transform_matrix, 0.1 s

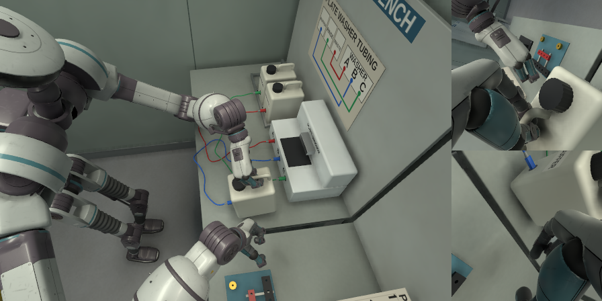R 705 -299 1008, 67 -31 -68, 5 93 -37, 31, tips 24 23 135, 24 94 137, 9 55 92. L 686 -82 1081, 54 -5 -84, 9 100 0, 0, tips 27 -46 152, 30 -63 153, 7 -63 155. Base. Camera 589 -513 1894, -1 56 -83, 100 1 -1
right matrix: -0.743 0.050 0.667 0.705 -0.215 0.926 -0.309 -0.299 -0.634 -0.373 -0.678 1.008; gripper: 0.031; thumb: 0.024 0.023 0.135; index: 0.024 0.094 0.137; middle: 0.009 0.055 0.092
left matrix: -0.835 0.088 0.544 0.686 0.072 0.996 -0.050 -0.082 -0.546 -0.003 -0.838 1.081; gripper: 0.000; thumb: 0.027 -0.046 0.152; index: 0.030 -0.063 0.153; middle: 0.007 -0.063 0.155
base: 0.000 0.000 0.000

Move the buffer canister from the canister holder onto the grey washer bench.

right matrix: -0.742 0.051 0.669 0.703 -0.215 0.926 -0.309 -0.298 -0.635 -0.373 -0.676 1.010; index: 0.024 0.094 0.136; middle: 0.009 0.055 0.093
left matrix: -0.825 0.174 0.537 0.680 0.145 0.985 -0.098 -0.070 -0.546 -0.003 -0.838 1.091; thumb: 0.025 -0.069 0.143; index: 0.029 -0.050 0.147; middle: 0.007 -0.053 0.150
